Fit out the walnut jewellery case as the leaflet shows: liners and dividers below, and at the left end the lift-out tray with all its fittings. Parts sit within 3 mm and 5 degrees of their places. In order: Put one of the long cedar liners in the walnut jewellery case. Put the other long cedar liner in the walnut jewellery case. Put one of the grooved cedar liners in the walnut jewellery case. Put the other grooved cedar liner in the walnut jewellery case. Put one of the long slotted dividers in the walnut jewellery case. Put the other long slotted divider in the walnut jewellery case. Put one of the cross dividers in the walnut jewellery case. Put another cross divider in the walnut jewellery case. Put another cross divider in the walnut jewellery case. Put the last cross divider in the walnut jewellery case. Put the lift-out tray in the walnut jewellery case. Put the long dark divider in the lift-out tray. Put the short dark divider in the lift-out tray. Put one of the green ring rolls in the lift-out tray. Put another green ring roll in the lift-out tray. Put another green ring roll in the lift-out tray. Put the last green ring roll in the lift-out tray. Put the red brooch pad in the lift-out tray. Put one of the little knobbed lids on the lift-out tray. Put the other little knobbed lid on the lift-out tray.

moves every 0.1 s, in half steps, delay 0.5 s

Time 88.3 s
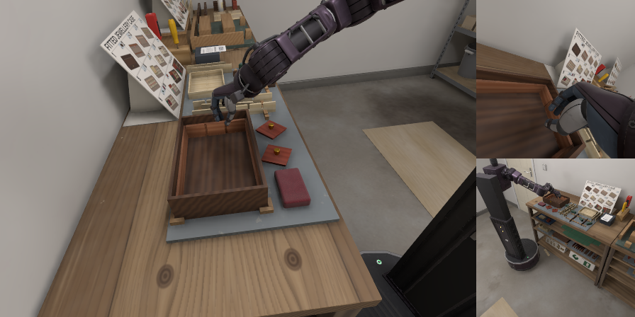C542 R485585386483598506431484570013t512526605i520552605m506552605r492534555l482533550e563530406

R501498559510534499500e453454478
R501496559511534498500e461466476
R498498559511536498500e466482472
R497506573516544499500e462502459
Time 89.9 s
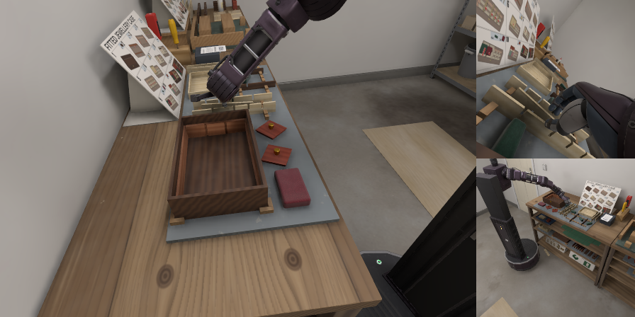C542 R484594425499593537498463593014t512526605i520552605m506552605r492534555l482533550e537519388

R501534499
R501528499501498501500
R501518499
hold
hold
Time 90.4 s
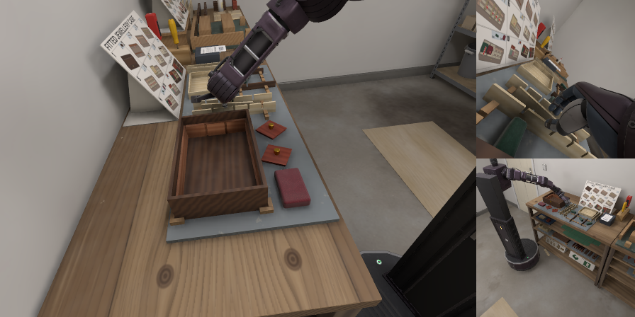C542 R484596425499593537498463593014t512526605i520552605m506552605r492534555l482533550e537520387

hold
hold
hold
R503496500
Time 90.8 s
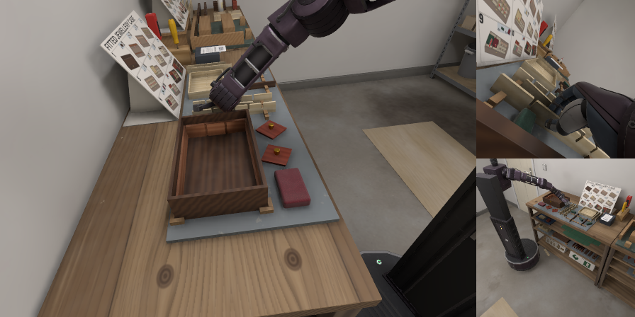C542 R483601425498593538497462593014t512526605i520552605m506552605r492534555l482533550e537526383

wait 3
R503496497t500506500i500495500m500495500
hold
Rt500506500i500495500m500495500
Rt500506500i500494500m500495500
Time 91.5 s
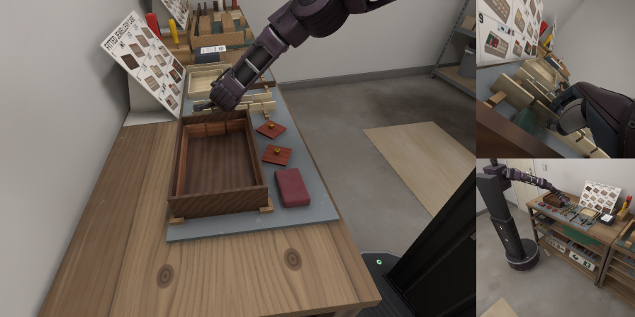C542 R483601425498593538497462593014t512526605i520552605m506552605r492534555l482533550e537526383

Rt500501500i500494500m500499500
Rt500504499i500497499m500498499
Rt501509497i499497498m499497498r500500499
Rr500500497l501500498
R503498500494500500500t501509497
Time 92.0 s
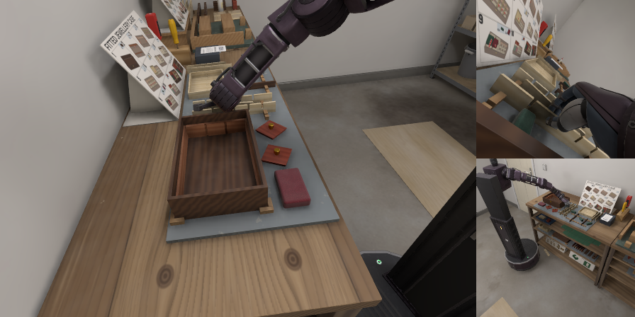C542 R484601425498593538497462593005t512531605i520548606m506548605r492534555l482533550e537525383

R503494503483500499500m500496498
R503488506473500498500r500500498l500500498
R503486506466500499500
R503486503465500500500
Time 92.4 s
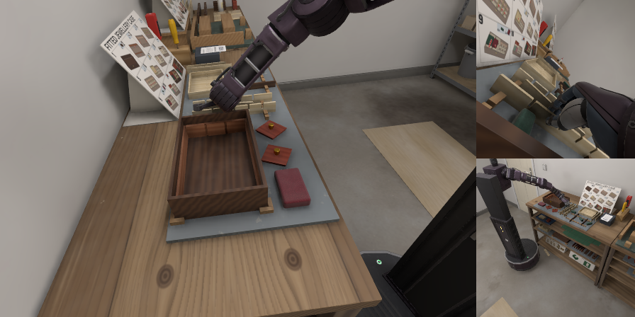C542 R484601425498593538497462593003t512531605i520546606m506547605r492534555l482533550e537525383

R503484503465500500500r500501498l500501498
R501470501470500500500
R501448501
R501422499494500500500
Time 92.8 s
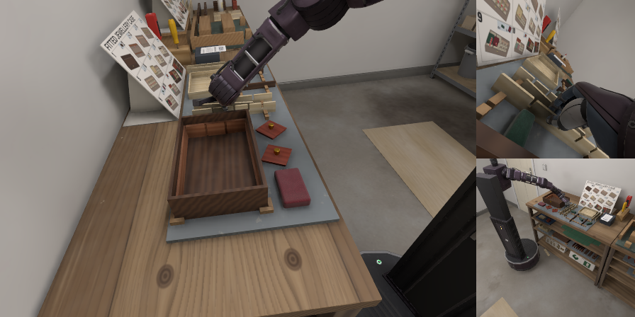C542 R484600425499596529497471596002t512533605i520547606m505547605r492534552l482533547e538522387

R502400496
R505400479500488500500
R506416451499468499500
R507444425500448497500e534460537
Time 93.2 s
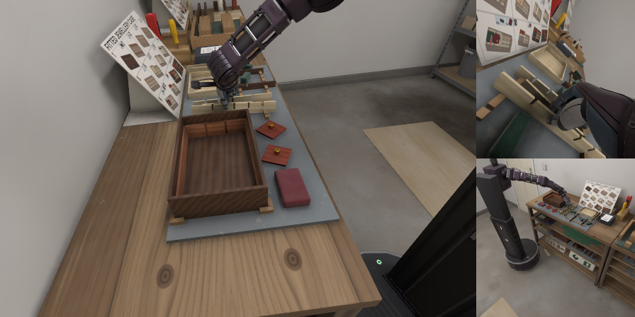C542 R484597426500600507497493600001t512533605i520546605m505547605r492535550l482534545e541516395

R506474412500440497500
R506494407500436497500
R506502404499434496500
R506500404497434497500
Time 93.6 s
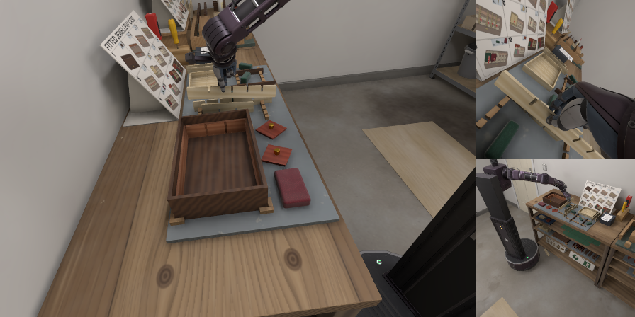C542 R483581424499600504495496600001t512533605i520546605m505547605r492535549l482534545e546506404

R506500404497434497500
R508500405500436497500
R508500405500436497500
R508498405500436497500
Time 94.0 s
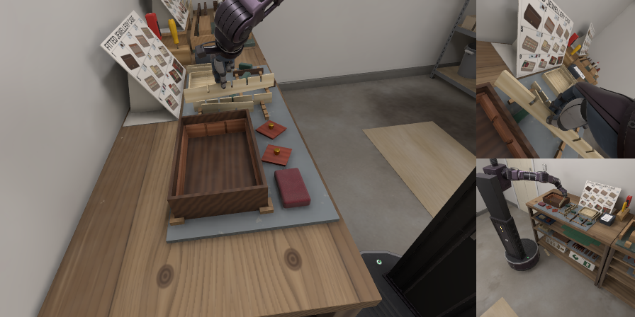C542 R485573409499600504459496591001t512533605i520546605m505547605r492535549l482534545e552501409

R506498404500434497500
R505498408500436497500
R506498412500440497500e485494490
R506504424500448497500e482496487
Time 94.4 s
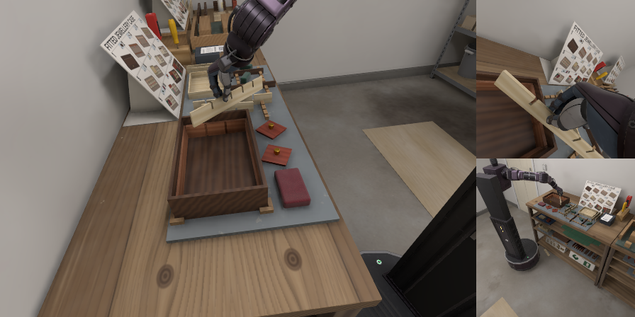C542 R486574391500600504423498564001t512533605i520546605m505547605r492535549l482534545e553500411

R504514442500462500500
R504518463500476500500
hold
hold
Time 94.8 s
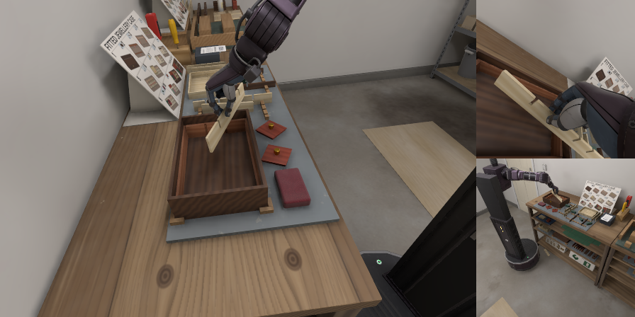C542 R487574373500600504403499526001t512533605i520546605m505547605r492535549l482534545e552501410

hold
hold
hold
hold
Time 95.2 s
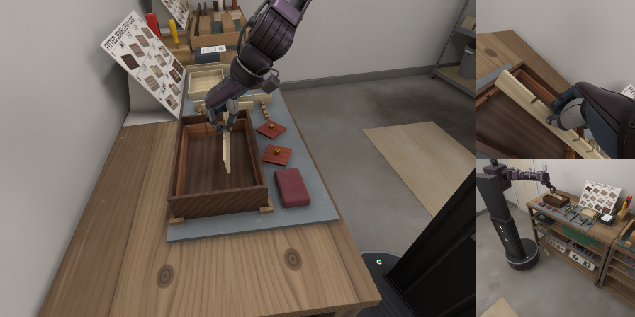C542 R487576361500600505400500498001t512533605i520546605m505547605r492535549l482534545e549501407

Ri499496498m500497499
hold
hold
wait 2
R500500497
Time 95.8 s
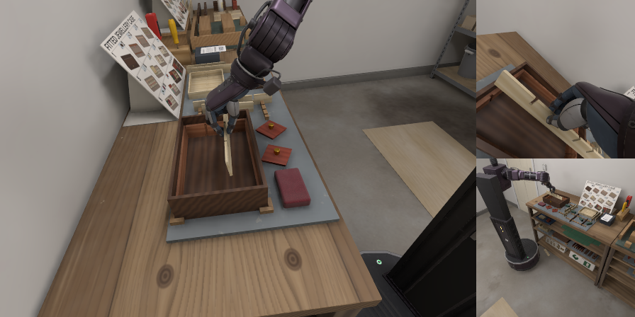C542 R488576361500600505400500497001t512533605i520546605m505547605r492535549l482534545e549501407

hold
hold
hold
R503500497508498506500
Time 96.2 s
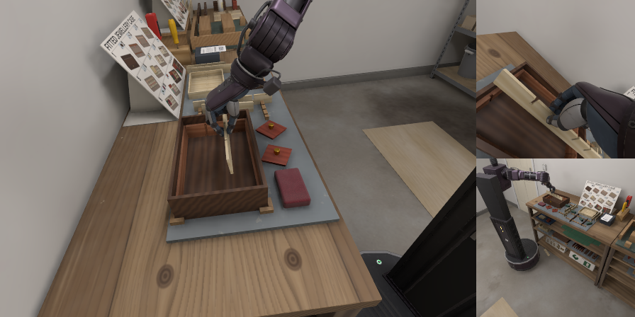C542 R488576361500600505400500497001t512533605i520546605m506547605r492535549l482534545e549501407

R503500494515498510500
R505502493519498512500
R503500494518500511500
hold
R502500496
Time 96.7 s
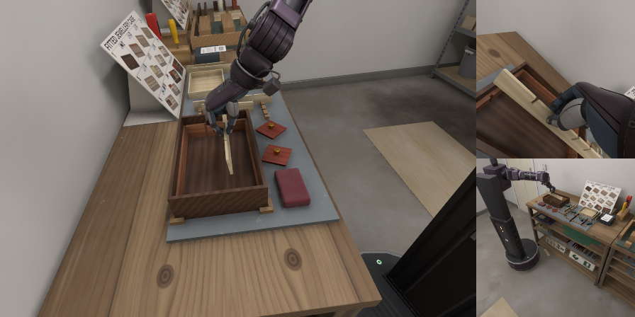C542 R487576361500600505400500497001t512533605i520546605m506547605r492535549l482534545e548501407

hold
hold
R501498499
hold
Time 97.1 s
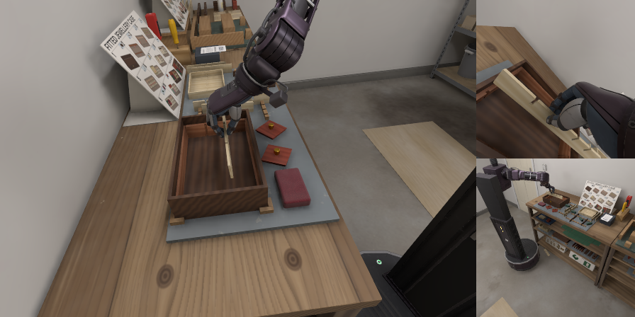C542 R488577360492598516400493496001t512533605i520546605m506547605r492535549l482534545e547503405

hold
R501516499
R501534499501498501500i500497500
R501544499
R501540499503500500500
R500530497502500496500
R500522497505500493500
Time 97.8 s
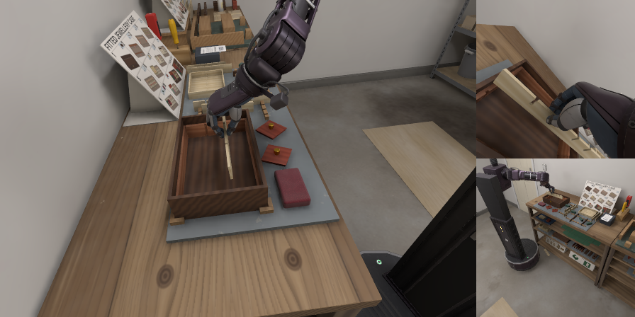C542 R488577360492598517400493496001t512533605i520546605m506547605r492535549l482534545e546503405

R500516497503500494500
R501514499
R500508500500502500500
R499504499
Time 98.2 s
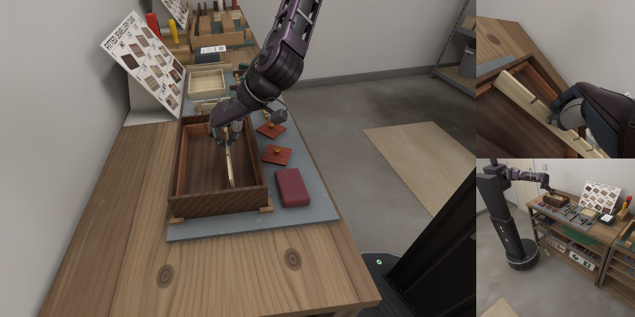C542 R488585360492598518400493495001t512533605i520546606m506547605r492535549l482534545e545506403

R497502497500504500500
R497504497500504500500
R503504497497504500500
R506504497496502501500
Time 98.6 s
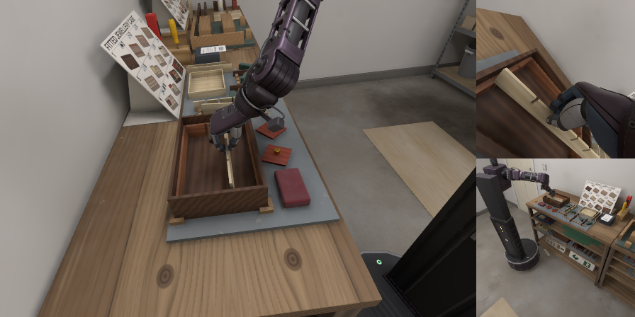C542 R487588360495598519400496495001t512533605i520546606m506547605r492535549l482534545e543508401

R507502499494500500500t501507498i499496498
R504502499493500498500
R501502499493498498500
R499502499494498500500
